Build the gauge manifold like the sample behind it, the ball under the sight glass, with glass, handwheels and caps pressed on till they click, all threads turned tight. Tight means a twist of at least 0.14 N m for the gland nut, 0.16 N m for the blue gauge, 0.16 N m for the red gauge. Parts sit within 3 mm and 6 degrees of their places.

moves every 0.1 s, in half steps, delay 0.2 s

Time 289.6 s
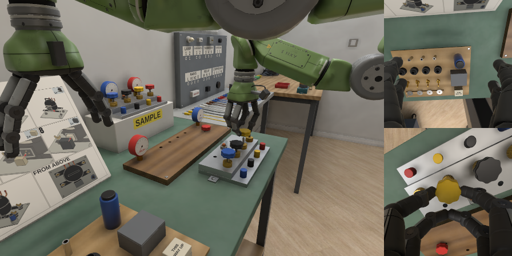C520 R539562414500600500417500444030t518477646i518524646m482506641r482494641e606517378 L447532336500600500560500580126t518574647i518426647m482426647r482574647e517486309

R502508500
R502504498
hold
hold
R502502500t500525490i500464484m500485492r500515492
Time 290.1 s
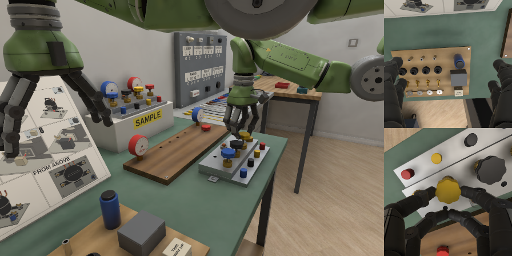C520 R539565414500600500417500444030t518477646i518524646m482506641r482494641e606517377 L447532336500600500560500580126t518574647i518426647m482426647r482574647e517486309

R502506500t500521492i500470488m500486493r500514493
Rt500507498i500489497m500495498r500505498
Rt500499500i500501500m500501500r500499500
Rt500499500i500501500m500501500r500499500
Rt500498500i500501500m500502500r500498500
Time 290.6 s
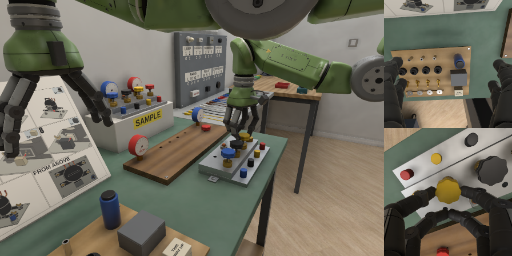C520 R539566414500600500417500444033t518476646i518525646m482506641r482494641e606518377 L447532336500600500560500580126t518574647i518426647m482426647r482574647e517486309

Rt500498500i500502500m500502500r500498500
Rt500494500i500505500m500508501r500492501
Rt500492500i500507500m500518504r500482504
Rt500495500i500505500m500518504r500482504
Rt500499500i500501500m500514503r500486503
R502498498i500499500m500508501r500492501
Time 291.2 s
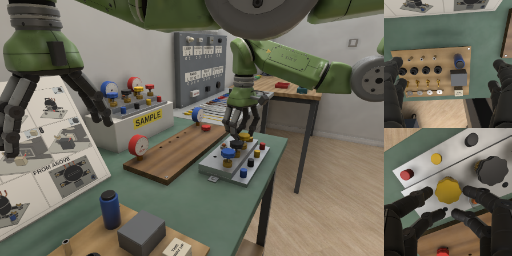C520 R539566414500600500417500444045t518470646i518530647m482515643r482485643e606518377 L447532336500600500560500580126t518574647i518426647m482426647r482574647e517486309

R502490498t500501500m500504501r500495501
R502480498m500503501
R500476500
R502478498t500502500i500497500m500497500r500502500
R502484500t500508500i500492500m500491500r500508500
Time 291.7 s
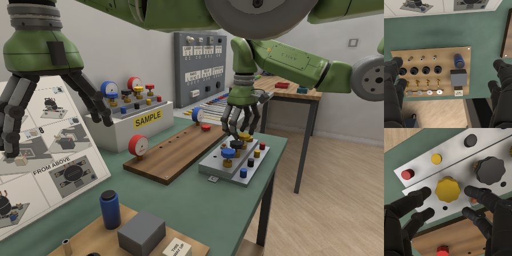C520 R539564413500600500417500444047t518468646i518532647m482530646r482470646e606517377 L447532336500600500560500580126t518574647i518426647m482426647r482574647e517486309

R502492500t500512500i500488500m500488500r500512500
Rt500512500i500488500m500488500r500512500
Rt500512500i500488500m500488500r500512500
Rt500505500i500495500m500494500r500505500
Rt500505500i500495500m500494500r500505500
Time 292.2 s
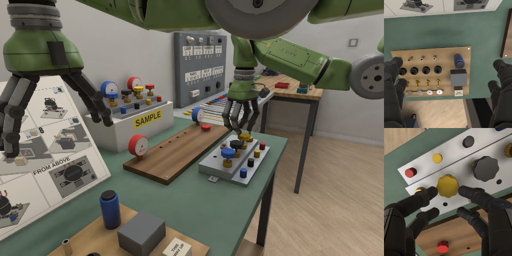C520 R539561413500600500417500444025t518480646i518521647m482520647r482480647e605516378 L447532336500600500560500580126t518574647i518426647m482426647r482574647e517486309

R502498498t500505500i500495500m500494500r500505500
Ri500495500
Rt500505500i500495500m500494500r500505500
Rt500505500i500495500m500495500r500505500
Rt500505500i500495500r500505500
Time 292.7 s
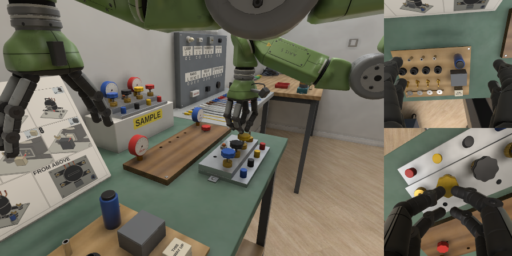C520 R539561413500600500417500444005t518490647i518512647m482509647r482489647e605516378 L447532336500600500560500580126t518574647i518426647m482426647r482574647e517486309

Rt500501500i500498499m500497499r500502499
R502500500t500508496i500487494m500486493r500512494
R502506500t500517491i500475486m500474485r500525486
R502514500t500520489i500472483m500471482r500528483
R502516500t500512494i500482491m500481490r500519491
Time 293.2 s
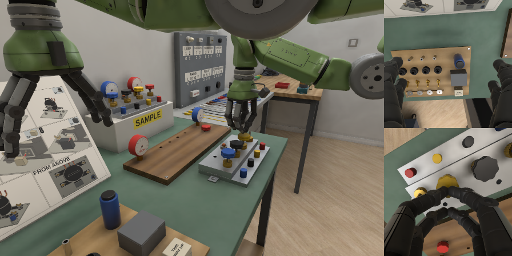C520 R539561413500600500417500444000t518495646i518506646m482505647r482493646e605516378 L447532336500600500560500580126t518574647i518426647m482426647r482574647e517486309

R502516498t500504498i500492497m500492496r500508497
R504520498t500512493i500480489m500480488r500520489
R504526498t500522487i500468479m500467477r500533478
R506532500t500525484i500464475m500463472r500537473
R506536500t500526484m500463473r500537474
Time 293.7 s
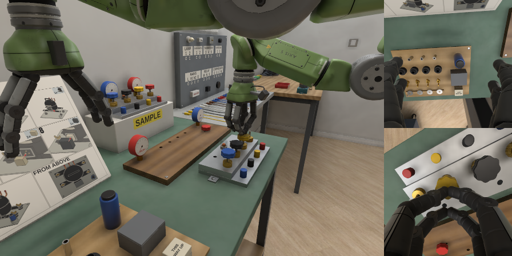C520 R539562413500600500417500444000t518495645i518506645m482504646r482494646e605517378 L447531336500600500560500580126t518574647i518426647m482426647r482574647e517486309

Rt500525485
hold
hold
R506534498
R506532498
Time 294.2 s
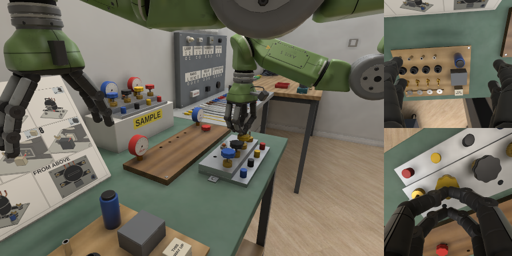C520 R539563414500600499417499444000t519497644i518505645m482504646r482494646e604517378 L447531335500600500560500580126t518574647i518426647m482426647r482574647e517486309

R506522498
R506508498t500524486i500465477m500464474r500536475
R506494498t500513492i500477486m500477484r500524485
R504484498t500491500i500504498m500504497r500497497
R504482498t500475502i500523502m500525501r500477501
Rt500475502i500526503m500526502r500475502
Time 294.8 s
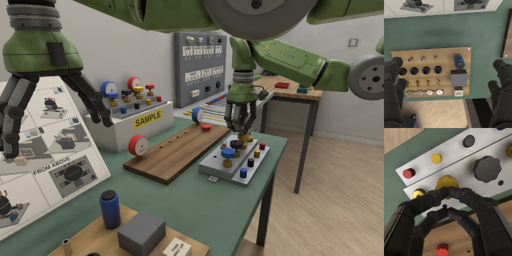C520 R539562414501600499417500444000t518495645i518505645m482504646r482494646e605517378 L446532336500600500560500580126t518574647i518426647m482426647r482574647e517487309

Rt500483501i500521502m500521502
Rt500494500
hold
Ri500501500
hold
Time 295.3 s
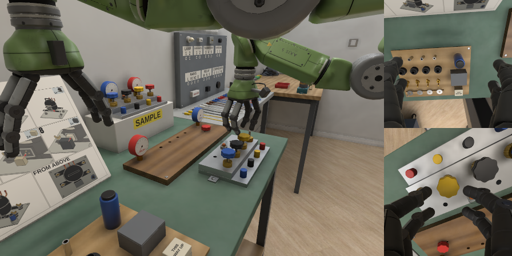C520 R540560413500600500417500444045t518469647i518530646m482530647r482470647e605516378 L447531336500600500560500580126t518574647i518426647m482426647r482574647e517486309

hold
R495492512502478500500
R486488529502452500500
R475496547500422500500
R466510558500402500500
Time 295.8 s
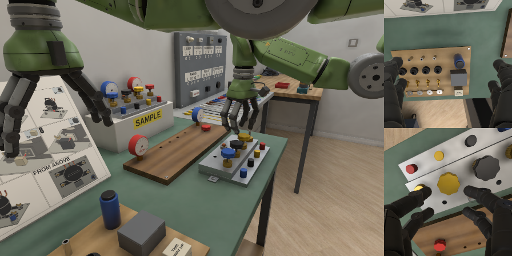C520 R538560415500600501423500436046t518469647i518531646m482531647r482469647e605516378 L447532336500600500560500580126t518574647i518426647m482426647r482574647e517486309

R462518564500390500500
R464518566500386500500
R464518564502386502500
R464518564502388502500
R466518564502388502500
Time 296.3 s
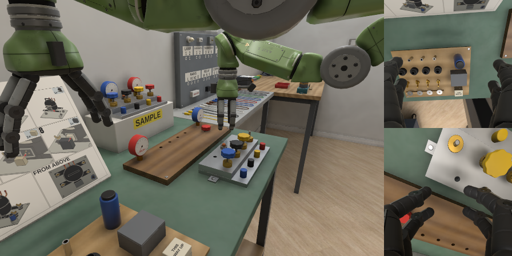C520 R529563430501600499501499400046t518469647i518531646m482531647r482469647e593512387 L446532336500600500560500580126t518574647i518426647m482426647r482574647e517486309

R464518564502386502500
R464518564502388502500
R464520562502392500500
R471520552502410502500
R480520537502434502500
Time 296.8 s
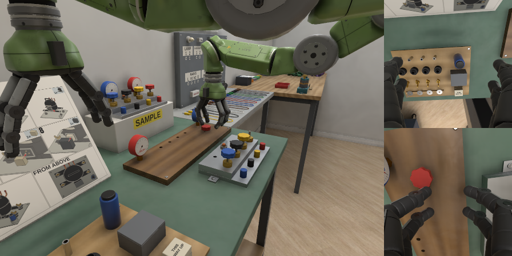C520 R519568447500600499584499446046t518469647i518531646m482531647r482469647e582506398 L447532336500600500560500580126t518574647i518426647m482426647r482574647e517486309

R491512519502462502500
hold
hold
hold
hold
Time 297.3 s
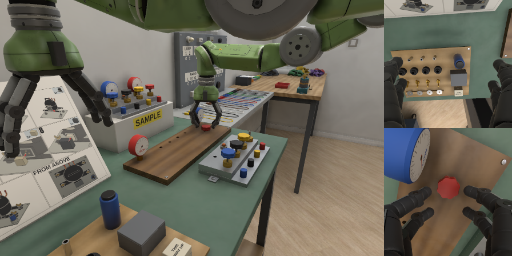C520 R515571454500600500599500484046t518469647i518531646m482531647r482469647e575501405 L447532336500600500560500580126t518574647i518426647m482426647r482574647e517486308

hold
R500508500500508500500
R500516498500514500500
R502520498500512500500
R502516498t500503500i500498500m500497500r500503500
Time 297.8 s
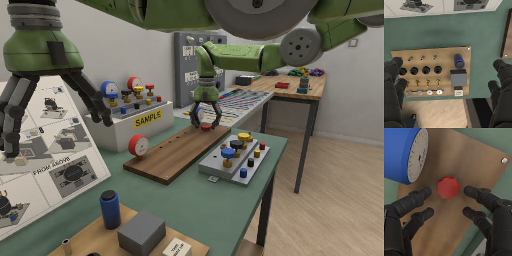C520 R515572453500600500598500481046t518469647i518531646m482531647r482469647e575501405 L447532336500600500560500580126t518574647i518426647m482426647r482574647e517486309

R502510498t500508500i500492500m500492500r500509500
R502504498t500512500i500488500m500488500r500513500
Rt500511500i500489500m500489500r500507500
Rt500505498i500493498m500493498r500507497
Rt500511494i500481492m500486493r500515493
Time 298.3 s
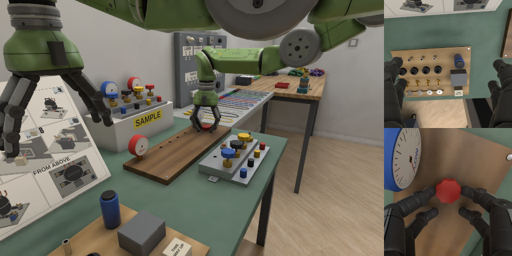C520 R515576453500600500597500477033t518476647i518526647m482522647r482479647e575502405 L447532336500600500560500580126t518574647i518426647m482426647r482574647e517486309

Rt500519491i500470486m500478488r500524488
Ri500472488m500481491r500519491
Rt500522492i500471488m500488495r500512495
hold
Rt500522492
R502496498500504500500
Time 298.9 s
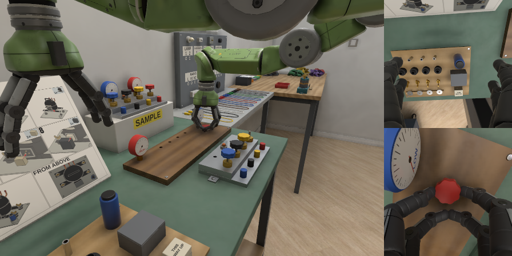C520 R515576453500600500597500477030t518477646i518523646m482506640r482495640e575502405 L447532336500600500560500580126t518574647i518426647m482426647r482574647e517486309

R508482493500518500500
R519468487500536500500
R532464476500564500500
R544470467500588500500
R550476463500602500500
R550478463498606500500
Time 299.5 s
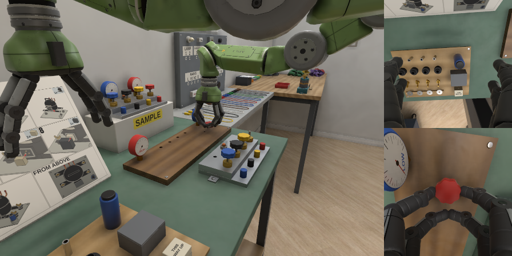C520 R518571451500600500589500454030t518477646i518524646m482506640r482495641e579504402 L446532336500600500560500580126t518574647i518426647m482426647r482574647e517486309

R548480463498606500500
R551480461498606500500
R551480461498606498500
R551480461498608498500
R548480463498608500500
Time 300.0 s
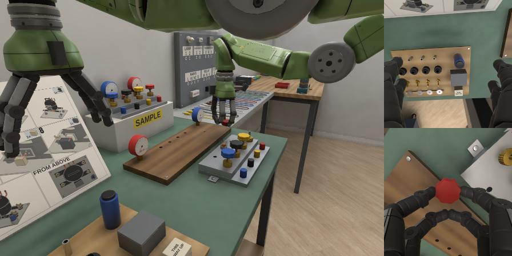C520 R531565441499600501517501402030t518477646i518524646m482506640r482495641e591511392 L447532336500600500560500580126t518574647i518426647m482426647r482574647e517486309

R550482463498606500500
R550484463498604498500
R546488465498600498500
R538500470500582500500
R527512480500558500500
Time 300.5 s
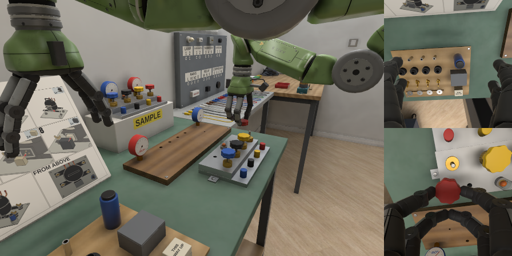C520 R543560432500600500431500428030t518477646i518524646m482506640r482495641e601514384 L447532336500600500560500580126t518574647i518426647m482426647r482574647e517486309

R517512489498532498500
hold
hold
hold
R502504498500494500500
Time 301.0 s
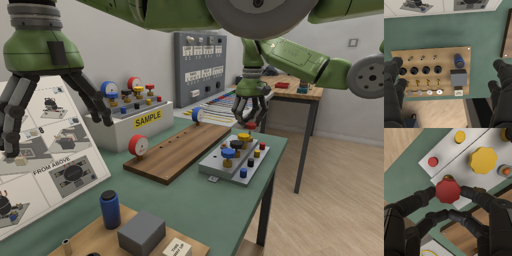C520 R549561427500600500406500466030t518477646i518524646m482506640r482495641e606517379 L447532336500600500560500580126t518574647i518426647m482426647r482574647e517486309

R502510498500492500500
R502512498
R500510498500498502500
R500508500
R502508500
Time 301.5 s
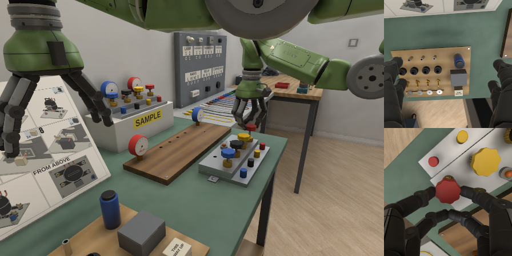C520 R549563427501600500407501462030t518477646i518524646m482506640r482495641e607517379 L447532336500600500560500580126t518574647i518426647m482426647r482574647e517486309

hold
hold
hold
R502502498t500527488i500463482m500482490r500518490
R502504500t500522492i500470488m500486493r500515492
R502504500t500508498i500489497m500495498r500505498
